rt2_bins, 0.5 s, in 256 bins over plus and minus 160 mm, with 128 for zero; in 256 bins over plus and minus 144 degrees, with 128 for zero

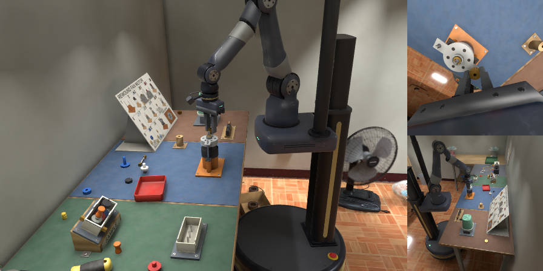R 379 164 153, 0 0 -100, 70 -72 0, 23. Base. Camera 409 1402 668, 0 -92 -40, -100 2 -5

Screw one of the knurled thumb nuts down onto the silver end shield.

0 128 128 128 128 128 76 255 128 128 128
